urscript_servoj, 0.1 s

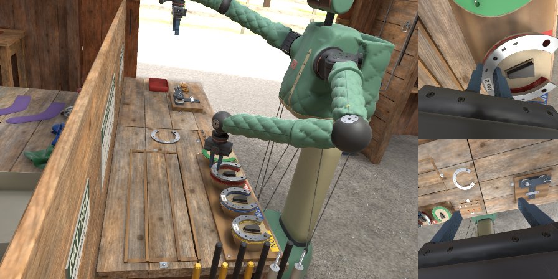R joints 111 51 -95 103 -75 98 -127, 755 -268 1371, 0 0 -100, 0 -100 0, 110. L joints 72 67 -96 120 -109 74 115, 605 352 933, -1 1 -100, -85 52 1, 22. Torso joints 826. Base. Camera 977 1530 1664, -24 -86 -44, -97 19 15
servoj([1.9360, 0.8919, -1.6545, 1.8033, -1.3071, 1.7104, -2.2213]) # right
rq_move(0) # right
servoj([1.2531, 1.1698, -1.6796, 2.0985, -1.8941, 1.2967, 2.0030]) # left
rq_move(204) # left
set_torso([0.826])
set_base([0.000, 0.000, 0.0000])

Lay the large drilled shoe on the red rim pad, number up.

servoj([1.9348, 0.8922, -1.6551, 1.8039, -1.3081, 1.7091, -2.2212]) # right
servoj([1.2555, 1.1619, -1.6972, 2.0882, -1.8995, 1.2893, 2.0050]) # left
rq_move(254) # left
set_torso([0.827])
set_base([0.000, 0.000, -0.0004])
